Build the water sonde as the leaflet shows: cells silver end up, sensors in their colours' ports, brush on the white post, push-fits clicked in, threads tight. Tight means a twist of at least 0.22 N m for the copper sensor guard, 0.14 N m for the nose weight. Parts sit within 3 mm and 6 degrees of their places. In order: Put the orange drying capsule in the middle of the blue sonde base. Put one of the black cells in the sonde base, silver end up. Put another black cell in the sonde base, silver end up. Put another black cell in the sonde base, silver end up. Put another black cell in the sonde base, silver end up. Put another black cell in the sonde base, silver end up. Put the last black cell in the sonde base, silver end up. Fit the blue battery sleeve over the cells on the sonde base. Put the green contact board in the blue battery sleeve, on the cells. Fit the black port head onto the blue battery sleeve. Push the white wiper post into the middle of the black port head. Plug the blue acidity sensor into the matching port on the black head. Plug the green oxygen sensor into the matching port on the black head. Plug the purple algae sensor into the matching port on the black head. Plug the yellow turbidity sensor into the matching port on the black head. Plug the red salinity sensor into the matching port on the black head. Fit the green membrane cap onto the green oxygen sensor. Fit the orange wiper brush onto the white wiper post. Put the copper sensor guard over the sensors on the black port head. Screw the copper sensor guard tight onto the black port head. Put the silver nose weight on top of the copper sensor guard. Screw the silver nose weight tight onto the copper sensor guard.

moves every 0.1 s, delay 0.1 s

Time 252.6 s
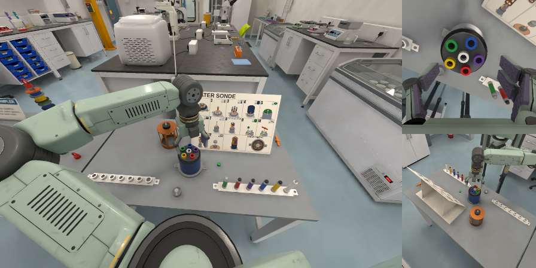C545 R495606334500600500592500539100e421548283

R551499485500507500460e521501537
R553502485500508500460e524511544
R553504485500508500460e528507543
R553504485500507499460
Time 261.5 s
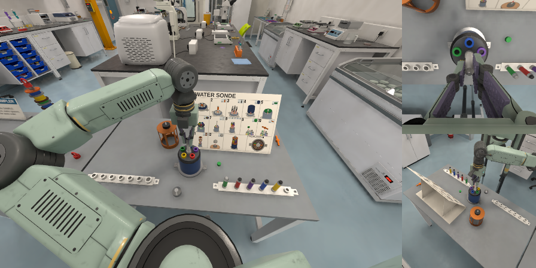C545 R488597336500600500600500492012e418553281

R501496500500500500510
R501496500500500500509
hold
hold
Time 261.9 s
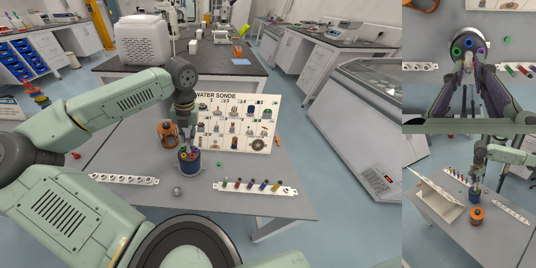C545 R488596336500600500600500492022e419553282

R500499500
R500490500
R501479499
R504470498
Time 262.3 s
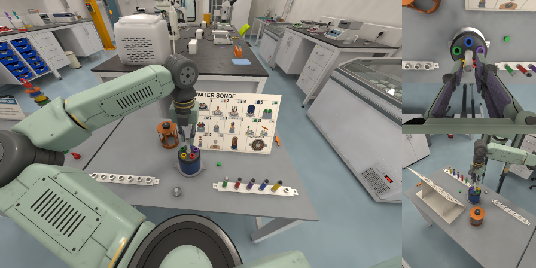C545 R489590336500600500600500492022e419551281

R511470495
R527481490
R541498485
R549512483
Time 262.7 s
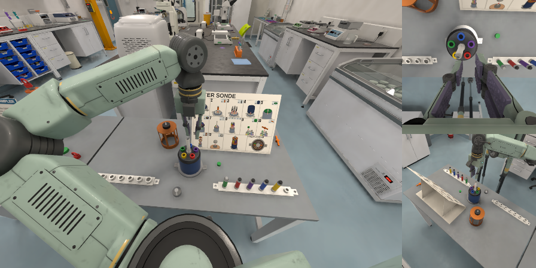C545 R501585331500600500600501492022e424543285

R551520482500500500508
R551524481e522503535
R551525481e525511541
R552525481e530517546
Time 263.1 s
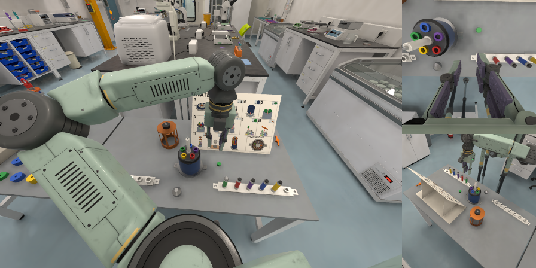C545 R519593325499600500600501492030e434543299

R551524481e535514543
R551524481e539508538
R549524482e543510536
R551525481e548514537
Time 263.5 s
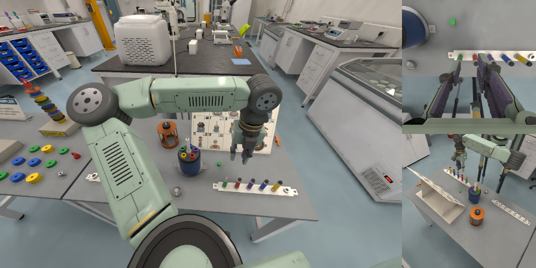C545 R541603317499600500600501492030e451547316

R550524482e550512532
R550524482
R546524483
R533522488
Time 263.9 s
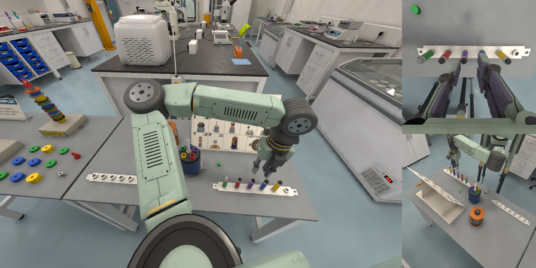C545 R560613309499600500600501492030e472550327

R518520493
R507512498
hold
hold
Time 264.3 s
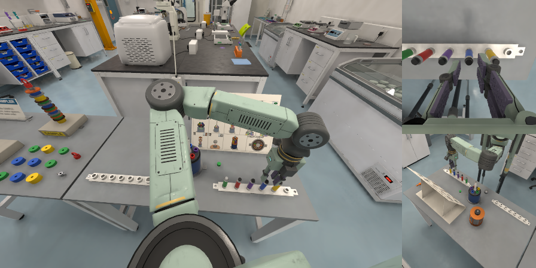C545 R565619307499600500600501492030e478551329

hold
hold
R500507501
R499514501
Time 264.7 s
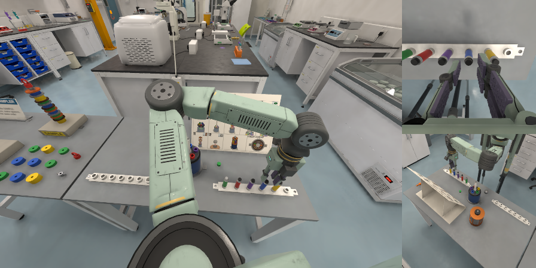C545 R565620308500600500600500492030e478552329

R499517501
R500515500
R500511500
R500506500
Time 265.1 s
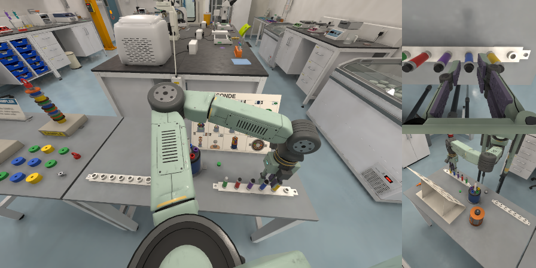C545 R565626308500600500600500492030e478554330

hold
hold
R500500500500500500470
hold
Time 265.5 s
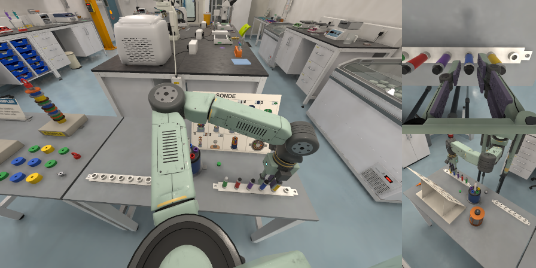C545 R565626308500600500600500492028e478554330

hold
hold
hold
hold
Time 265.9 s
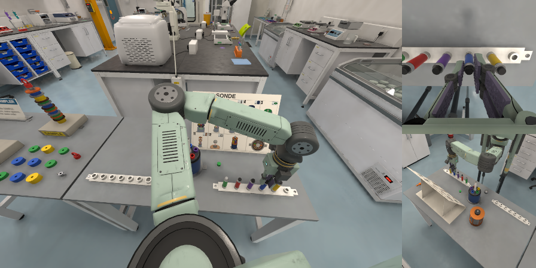C545 R565626308500600500600500492016e478554330

R500498500
R500490500
R500479500
R500465500
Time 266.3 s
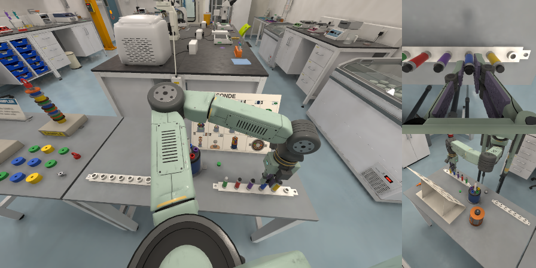C545 R565622308500600500600500492016e478552329

R499455500
R491455504e487486492
R481463509
R468472515
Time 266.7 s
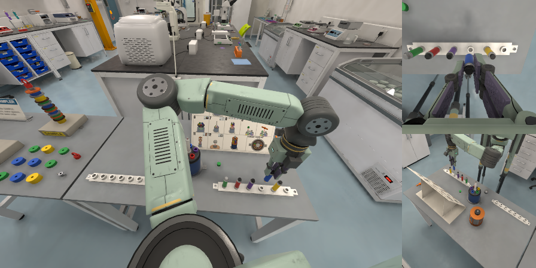C545 R562605309500600501600500492016e473547326

R458478520
R453482522
R451482523
R452482522e458510479
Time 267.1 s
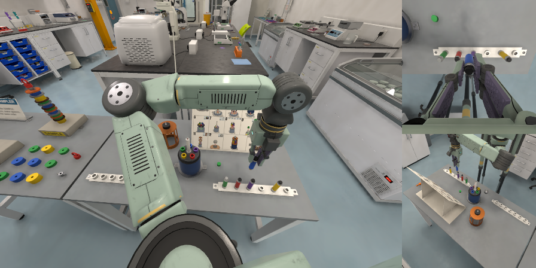C545 R544597318501600500600499492016e454548318

R452482522
R453483522
R451482523e467498471
R452482523e470492468
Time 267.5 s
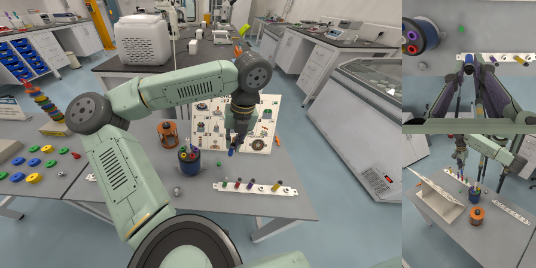C545 R524589327500600500600500492016e438551308

R452481523e474494470
R453481522e478492470
R452481522e481489469
R453482522e485493475
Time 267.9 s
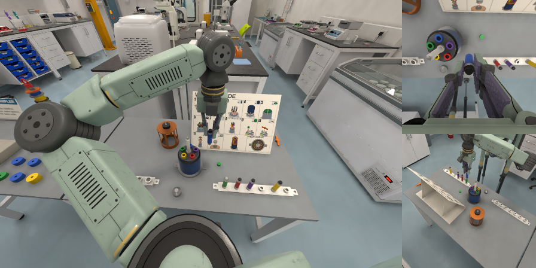C545 R504581336500600500600500492016e429547295

R457485521e488493478
R466496516e491491480
R477509510e493496485
R489527505
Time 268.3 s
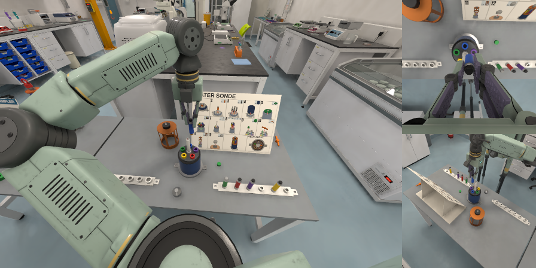C545 R489580343500600500600500492016e424545287

R497539503
R500537501
R500525500
R500512499
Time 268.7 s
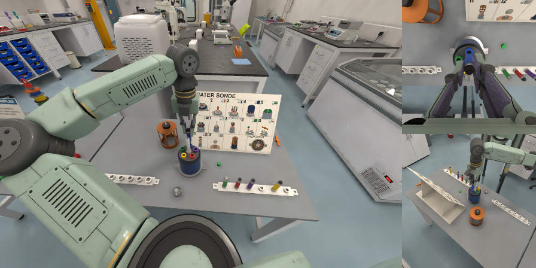C545 R489593344500600500600500492016e422551287

hold
hold
hold
R500504501
R500507502
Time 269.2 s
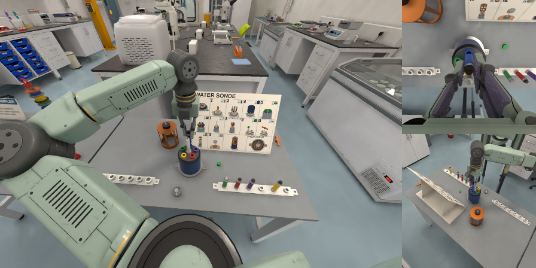C545 R489595344500600500600500492016e421552287

R500508501
R500507500
R500507500
R500508500
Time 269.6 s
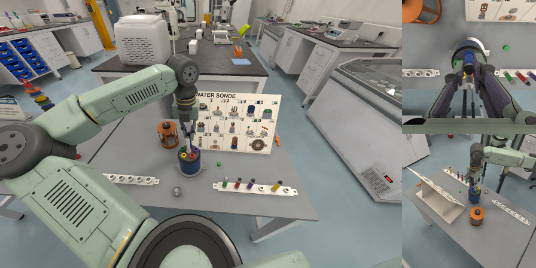C545 R489598344500600500600500492016e421554287

R500509500
R500509500
R500511500
R500512500
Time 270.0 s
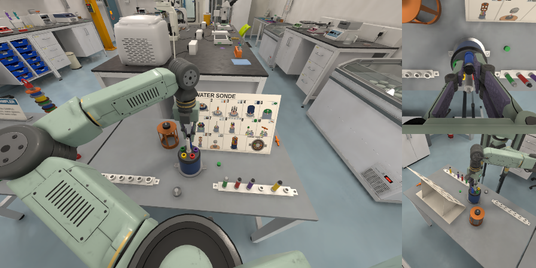C545 R489599344500600501600501492016e421554287

R500512500
R500511500
R500505500
R500500500
R500498500
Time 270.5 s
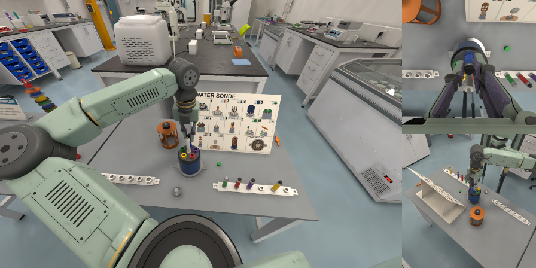C545 R489599344500600501600501492016e421554287

hold
hold
R501498500500500499510
R501498500500500499506
hold
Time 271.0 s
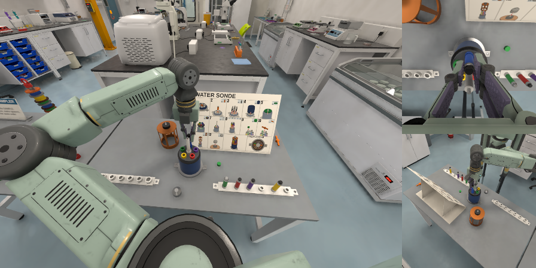C545 R489598344500600501600500492020e421554287

R500500500
R499496500
R499486500
R502475498500502500500
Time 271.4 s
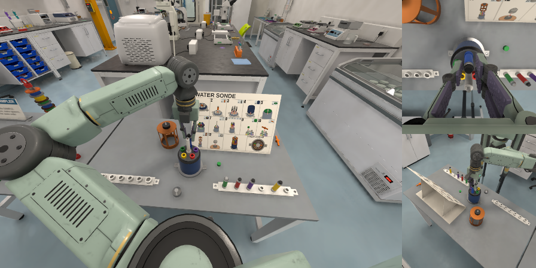C545 R489594344500600501600500492022e421553286

R507468494499505501500
R513470489500510501500
R519479483500515500500
R523490479500518500500
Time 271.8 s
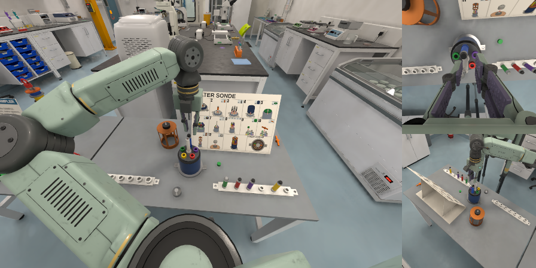C545 R494584340500600501598500479022e424548287

R524498479499519500500
R524507480499519500508e504508513
R524518479499519500500e502514514
R524526479500519500500
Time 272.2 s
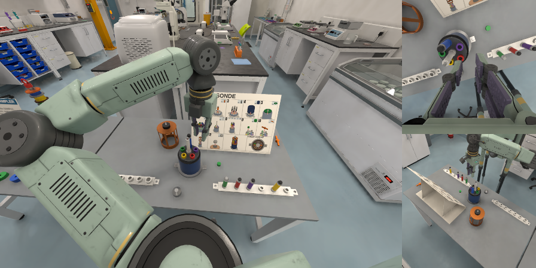C545 R505589330499600500587501450030e426550292

R524529480500519500500
R524528479500519499500
R524529478499519499500
R523529479499518500500
